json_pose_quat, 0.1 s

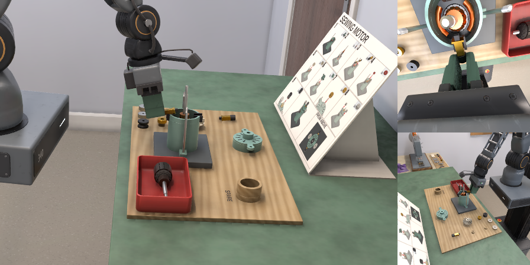R 385 89 906, 24 -4 -97, 12 -99 7, 12. Base. Camera 506 -1205 1409, -2 92 -39, 99 6 8
{"arm": {"position": [0.385, 0.089, 0.906], "rotation": [0.029, 0.990, 0.066, 0.122], "gripper": 0.012}, "base": [0.000, 0.000, 0.000]}

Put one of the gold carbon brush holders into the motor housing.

{"arm": {"position": [0.388, 0.088, 0.906], "rotation": [-0.004, 0.993, 0.063, 0.096], "gripper": 0.000}, "base": [0.000, 0.000, 0.001]}
